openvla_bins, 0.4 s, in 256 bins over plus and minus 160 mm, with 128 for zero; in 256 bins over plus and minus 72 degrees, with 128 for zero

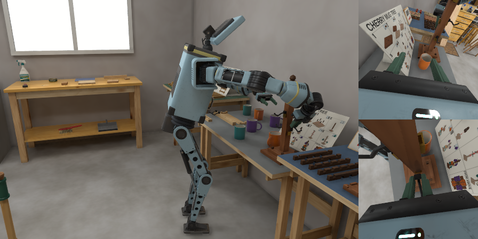R 653 32 1536, -18 60 78, 95 -9 29, 17. L 654 -114 1926, 29 56 -78, -95 8 -30, 66. Base. Camera 706, 0 -96 -29

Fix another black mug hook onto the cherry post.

123 123 143 128 128 128 0 128 128 128 128 128 128 153 128 128 128
